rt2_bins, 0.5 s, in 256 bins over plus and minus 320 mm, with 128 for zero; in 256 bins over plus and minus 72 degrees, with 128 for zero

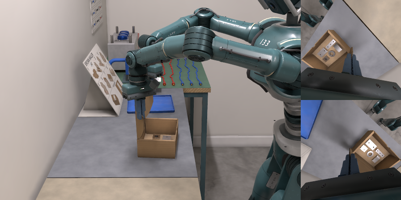R 538 -162 179, -3 0 -100, -82 58 3, 2. L 538 105 181, -4 0 -100, 81 59 -3, 2. Base. Camera 327 1456 727, 12 -93 -34, -99 -12 -2

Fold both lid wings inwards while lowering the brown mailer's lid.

0 122 136 128 126 127 68 255 122 120 128 129 126 187 255 128 128 128
